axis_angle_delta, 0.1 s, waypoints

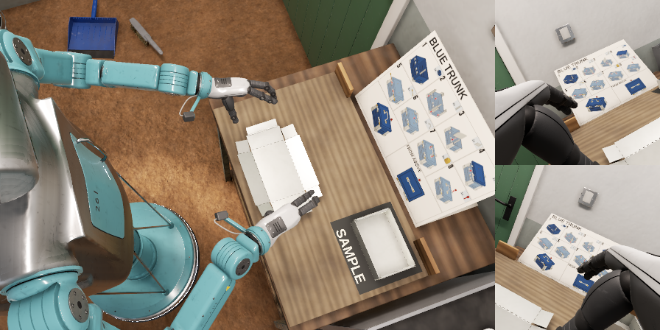R 517 -139 158, 43 37 -82, 89 -1 47, 96, tips 15 -12 123, 21 106 124, 4 106 125. L 519 130 158, 43 -38 -82, -88 1 -47, 96, tips 15 12 123, 21 -106 124, 4 -106 125. Base. Camera 332 -340 1220, 11 30 -95, 94 -33 0

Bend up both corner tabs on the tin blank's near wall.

right position: 0.0 0.0 -2.1; rotation: 0.36 -0.93 0.04 0.5; index: 0.0 0.0 0.0
left position: 0.0 0.0 -2.1; rotation: -0.14 0.00 0.99 0.5
base: 0.0 0.0 0.0
